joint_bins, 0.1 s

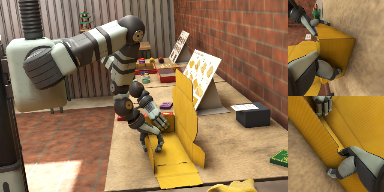R joints 112 -8 31 122 46 38 36, 408 -88 15, -2 0 -100, 100 -9 -2, 30, tips 13 16 104, 16 63 105, 3 56 105, -10 52 102. L joints 92 37 49 100 2 3 -145, 515 76 29, 58 -8 -81, 16 99 1, 6, tips 11 -31 103, 18 -49 104, 4 -49 103, -10 -50 101. Torso joints 745. Base. Camera 56 -1273 537, 27 93 -25, 95 -29 -7

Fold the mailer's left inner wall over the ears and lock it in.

128 129 127 128 127 128 127 85 128 128 128 128 128 128 128 128 128 128 128 128 127 126 128 127 129 130 129 0 128 128 128 128 128 128 128 128 128 128 128 128 128 128 128 128
